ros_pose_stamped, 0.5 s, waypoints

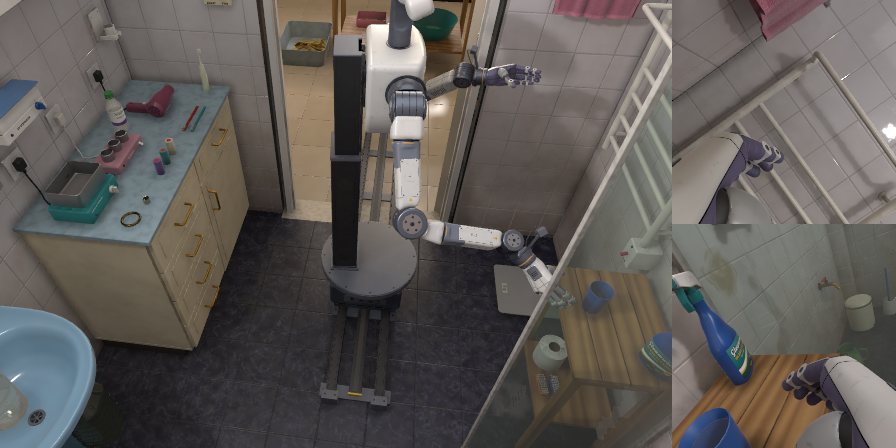R 577 -562 814, 86 2 -52, 2 -100 0, 92, tips 15 -7 124, 21 100 125, 4 101 125, -12 101 122, -27 99 105. L 509 77 1151, 54 -83 12, -83 -55 -8, 96, tips 15 12 123, 21 -106 124, 4 -106 125, -13 -107 122, -28 -104 102. Base. Camera -102 -1461 2054, -2 68 -73, 100 3 -1
right_pose: {position: {x: 0.5769, y: -0.5619, z: 0.8138}, orientation: {x: -0.871, y: -0.009, z: -0.491, w: 0.004}}
right_gripper: {position: 0.0921}
right_thumb: {thumb_x: 0.0151, thumb_y: -0.0066, thumb_z: 0.1244}
right_index: {index_x: 0.0214, index_y: 0.1005, index_z: 0.1253}
right_middle: {middle_x: 0.0039, middle_y: 0.1005, middle_z: 0.1253}
right_ring: {ring_x: -0.0125, ring_y: 0.1011, ring_z: 0.1216}
right_little: {little_x: -0.0271, little_y: 0.0988, little_z: 0.1052}
left_pose: {position: {x: 0.5087, y: 0.0774, z: 1.1510}, orientation: {x: 0.570, y: -0.338, z: 0.672, w: 0.329}}
left_gripper: {position: 0.0960}
left_thumb: {thumb_x: 0.0150, thumb_y: 0.0120, thumb_z: 0.1231}
left_index: {index_x: 0.0211, index_y: -0.1056, index_z: 0.1242}
left_middle: {middle_x: 0.0040, middle_y: -0.1062, middle_z: 0.1253}
left_ring: {ring_x: -0.0126, ring_y: -0.1069, ring_z: 0.1215}
left_little: {little_x: -0.0282, little_y: -0.1044, little_z: 0.1022}
base: {forward: 0.0000, left: 0.0000, turn_left: 0.000}

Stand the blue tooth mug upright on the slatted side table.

right_pose: {position: {x: 0.5689, y: -0.5626, z: 0.8228}, orientation: {x: -0.871, y: -0.010, z: -0.492, w: 0.005}}
right_thumb: {thumb_x: 0.0152, thumb_y: -0.0073, thumb_z: 0.1249}
right_index: {index_x: 0.0214, index_y: 0.1010, index_z: 0.1250}
right_middle: {middle_x: 0.0040, middle_y: 0.1008, middle_z: 0.1246}
right_ring: {ring_x: -0.0129, ring_y: 0.1010, ring_z: 0.1212}
right_little: {little_x: -0.0275, little_y: 0.1008, little_z: 0.1041}
left_pose: {position: {x: 0.5092, y: 0.0773, z: 1.1511}, orientation: {x: 0.571, y: -0.337, z: 0.672, w: 0.329}}
base: {forward: -0.0001, left: 0.0000, turn_left: 0.000}
